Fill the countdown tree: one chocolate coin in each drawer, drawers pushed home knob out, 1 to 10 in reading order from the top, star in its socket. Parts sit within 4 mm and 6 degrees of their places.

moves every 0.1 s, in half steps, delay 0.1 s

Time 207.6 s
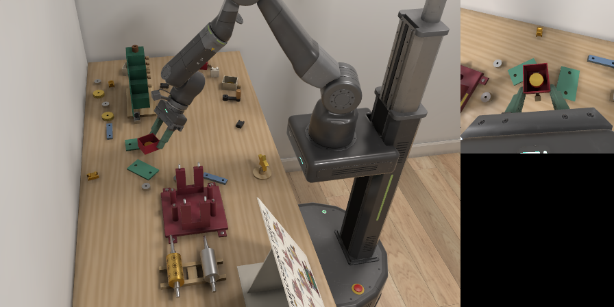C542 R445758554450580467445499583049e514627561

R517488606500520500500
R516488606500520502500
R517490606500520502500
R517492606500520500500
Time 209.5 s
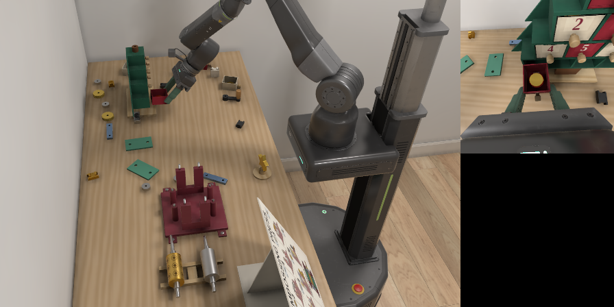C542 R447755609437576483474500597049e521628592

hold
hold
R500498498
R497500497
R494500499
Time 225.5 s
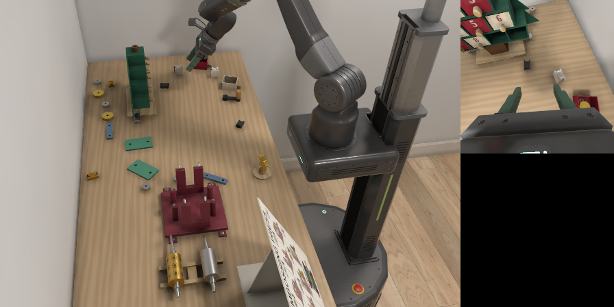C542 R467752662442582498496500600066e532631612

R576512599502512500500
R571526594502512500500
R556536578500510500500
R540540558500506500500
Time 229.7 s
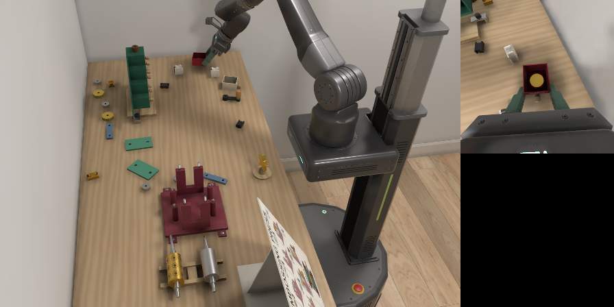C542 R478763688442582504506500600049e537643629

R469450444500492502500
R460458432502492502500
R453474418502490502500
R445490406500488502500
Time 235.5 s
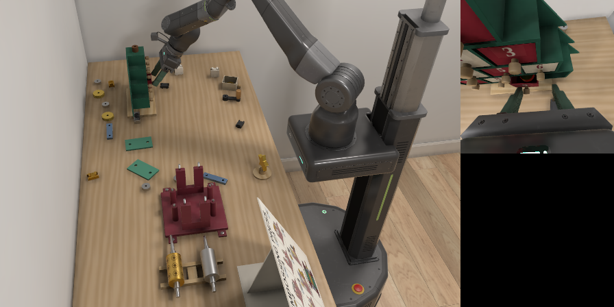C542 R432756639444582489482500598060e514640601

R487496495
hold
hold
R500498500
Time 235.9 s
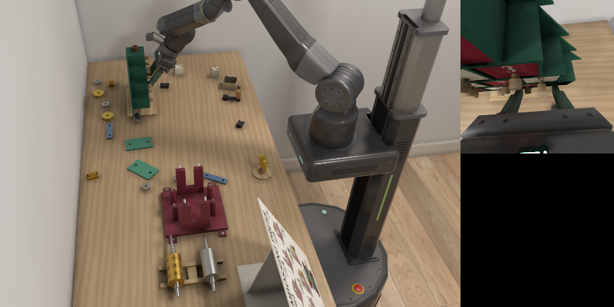C542 R429756638444582489482500598060e512642600

hold
R506498499
R515496499
R534494503
R559492509500502500500
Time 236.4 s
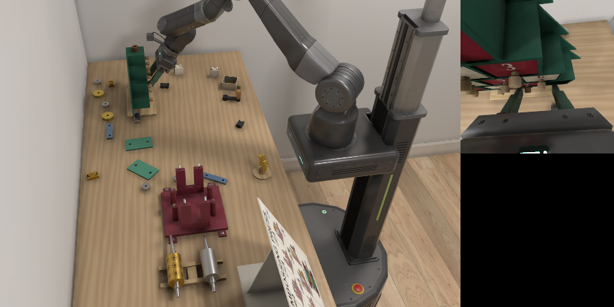C542 R430756638444582489482500598060e513641601

R587492515500506502506
R609498516500512502500
R621500517500514500500
R628502516500516498500
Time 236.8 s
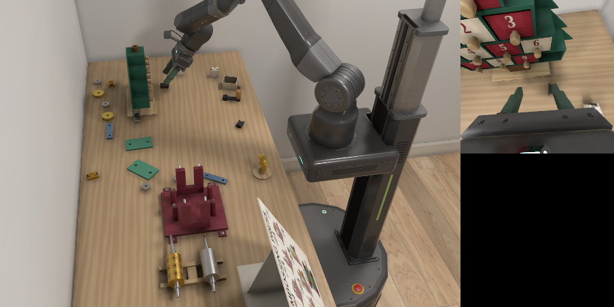C542 R447755641443581492487500599060e522634603

R631502519500516498500
R631502519500516500500
R631504517500516500500
R631504517500516500500
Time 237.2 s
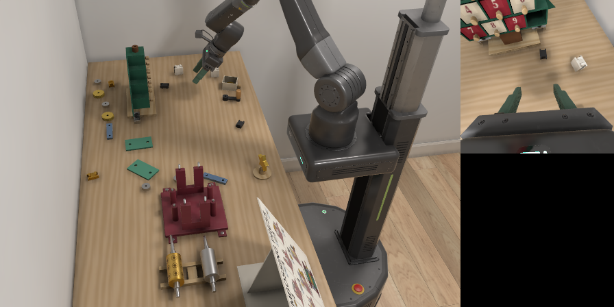C542 R475756646442582499499500600066e535626608

R629504518500516500500
R629504518500516498500
R613510515500514498500
R588518511500512500500
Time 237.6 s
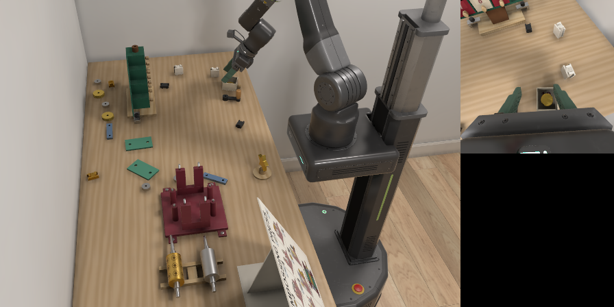C542 R503757650443582507511500599066e550621613

R556520508
R524518503500504498500
R506512499
hold
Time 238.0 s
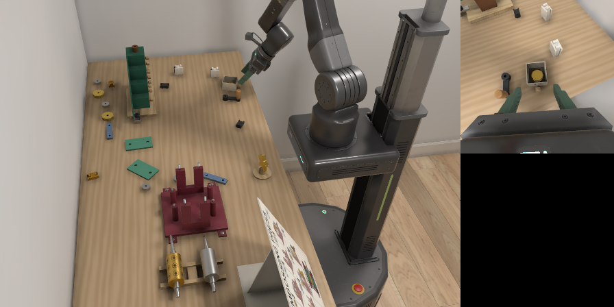C542 R516761652443582510517500599066e557623619

hold
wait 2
R498500500
hold
R498500498
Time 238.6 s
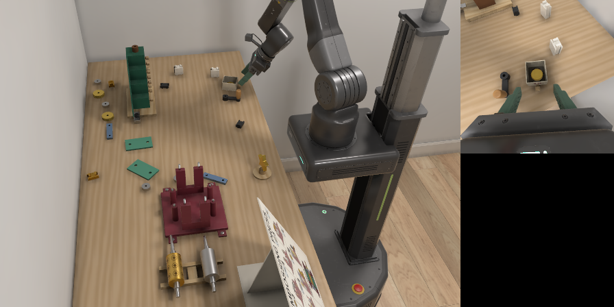C542 R516762652444582511517499598066e557623619

hold
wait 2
R496504499
R492510500500498500500
R487518501
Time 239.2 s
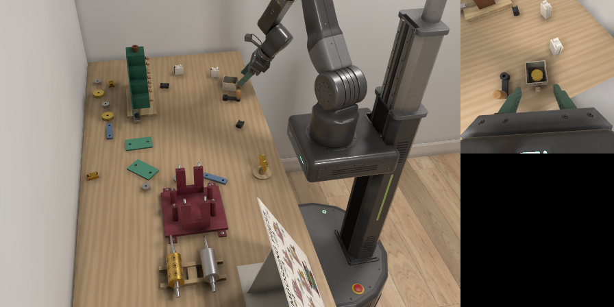C542 R516762652444582511517499598066e556623620

R483526502500498500500
R481528502
R481524502
R487518501
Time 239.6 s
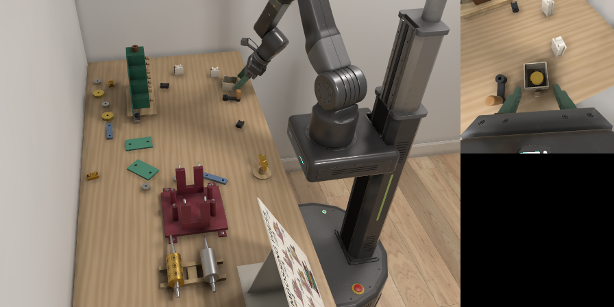C542 R512767653444582510516500599066e553628623

R492510500
R496504499
hold
hold
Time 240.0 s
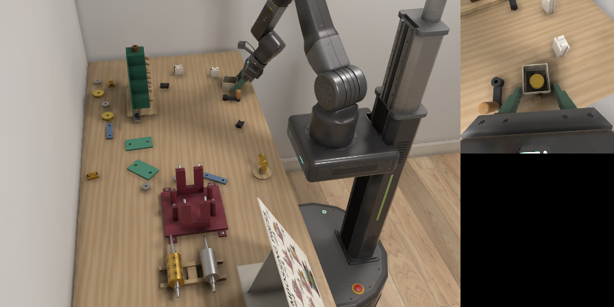C542 R510770653443582510516500599066e551630625

R502498498500500500480
hold
R500498498
hold
hold
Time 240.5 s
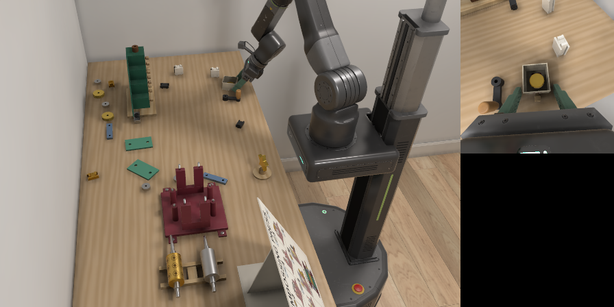C542 R510770653443582510516500599065e551630625

hold
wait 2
R498492498
R494482499
R476470499500496502500
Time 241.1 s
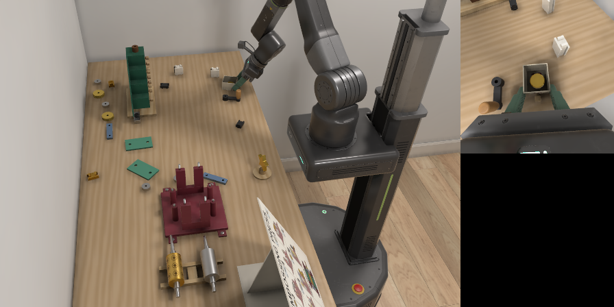C542 R510770653443582510516500599049e551630625

R451464497500494502500
R419466494500490502500
R391472492502486502500
R377478493501482504500
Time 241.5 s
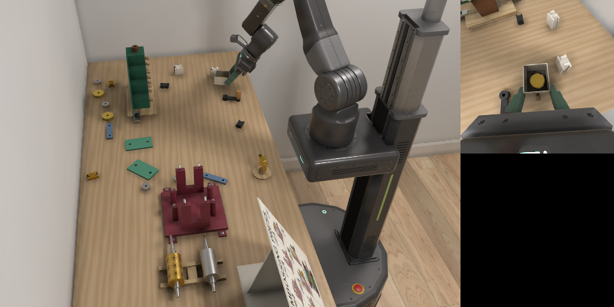C542 R500763653442581507512500599049e547627618

R373480492501482504500
R372478494501484504500
R371478492499484504500
R375480493499484504500
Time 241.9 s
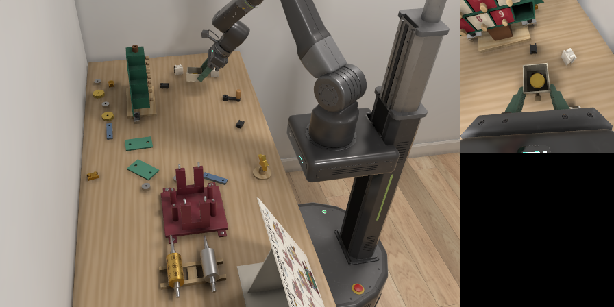C542 R472758652440580499499500600049e534630612

R381482492501486506500
R400486490500492508500
R424492489500498510500
R455496492500502508500
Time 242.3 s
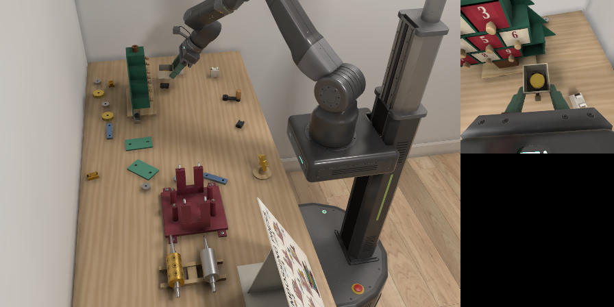C542 R446755650438578493489500599049e523637609

R479496495501504506500
R495498497
hold
hold
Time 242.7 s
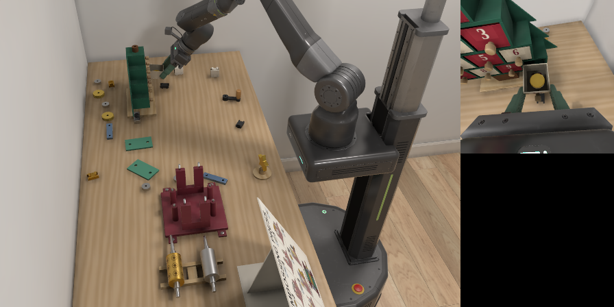C542 R439755649434575494490500600049e520639608

hold
hold
hold
R504496499
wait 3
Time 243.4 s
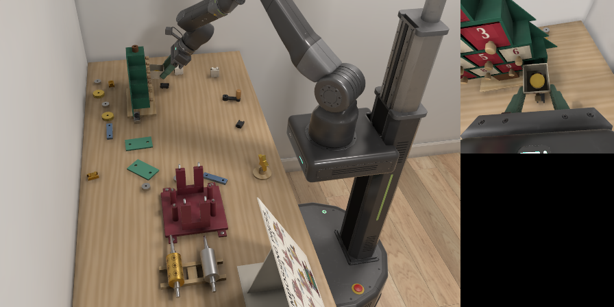C542 R440755649434575494490500600049e520638608

R498498498
R497498497498500500500
R495498495
R495500495500500500500
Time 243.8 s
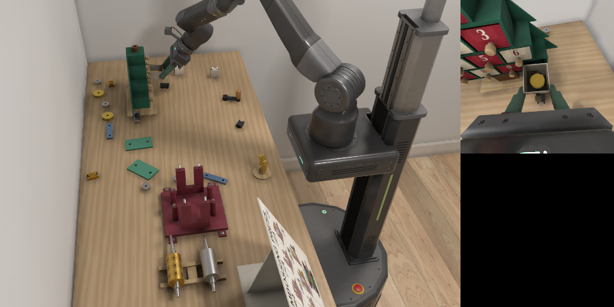C542 R439755649435575493490501600049e520639608

R493500494
R493500494
R493498496501498496500
R490496498501496494500
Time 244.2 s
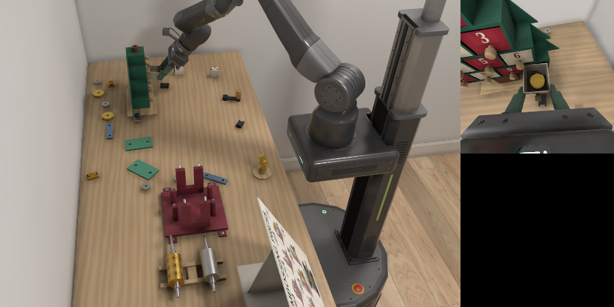C542 R437755648435576493490500600049e519639608

R484494498502492492500
R480492500502492490500
R476492499502492490500
R476492497502492492500
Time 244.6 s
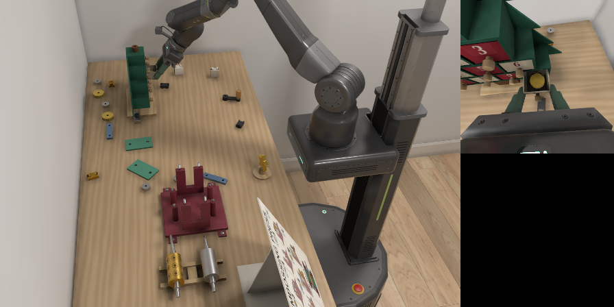C542 R433755648441580491485500599049e516641606

R482496496501496494500
R488496497
R494496499
hold
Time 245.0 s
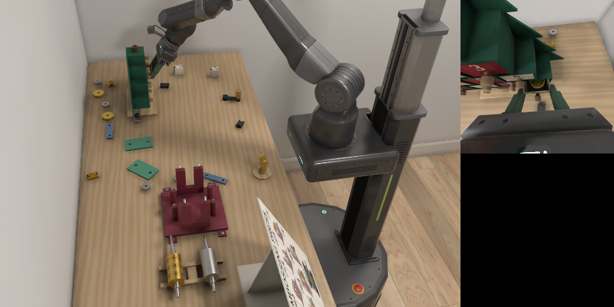C542 R429754648444582490482500598049e513643605

hold
hold
R502498498500498500511
hold
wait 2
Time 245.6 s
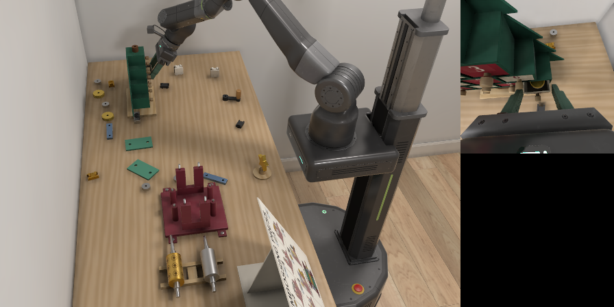C542 R429754648444582489481500598060e513644605

R513500499
R528504502500500502500
R535504508
R529504508
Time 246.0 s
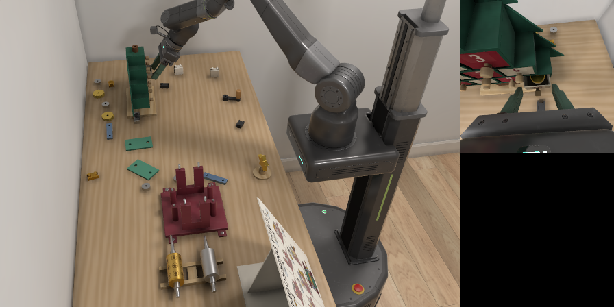C542 R433755648443582489481500598060e514643606

R514504511
R502504519
R491502521
R483498513
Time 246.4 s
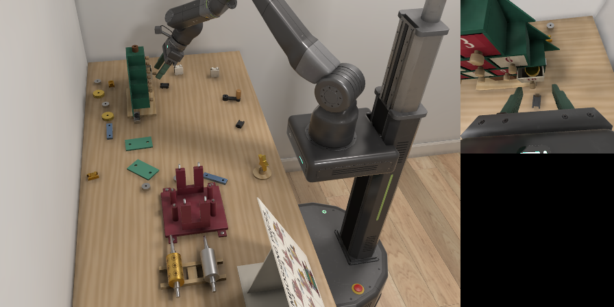C542 R435756652443582489481500598060e516643608

R477498503
R474498496
R475496494
R479498495
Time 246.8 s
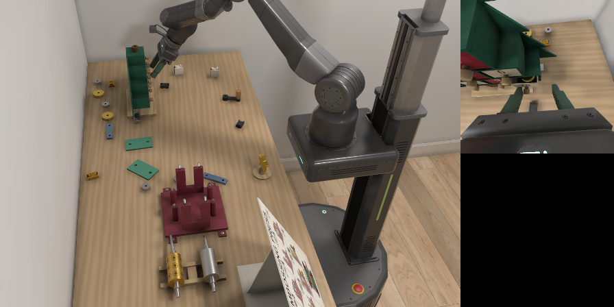C542 R429756653444582489481500598060e513647609

R487498495
R495498497
hold
hold
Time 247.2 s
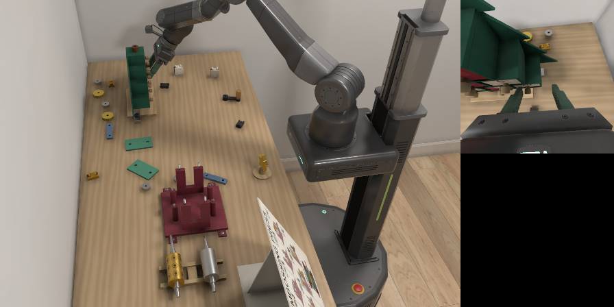C542 R426756652444582489481500598060e512648608

hold
R508496500
R520496500
R540494496500496500500
R556492488500488500474
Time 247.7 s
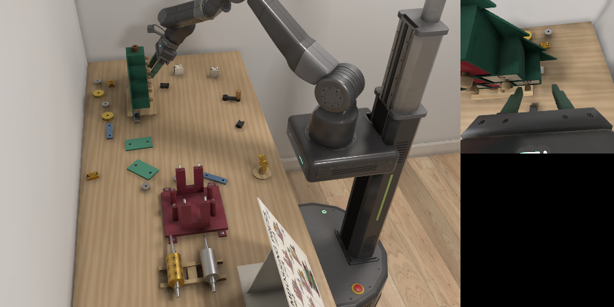C542 R429756652443582489481500598060e513647608

R569490466500476502500
R578492444499462504500
R582492424499452506500
R584492416497446505500
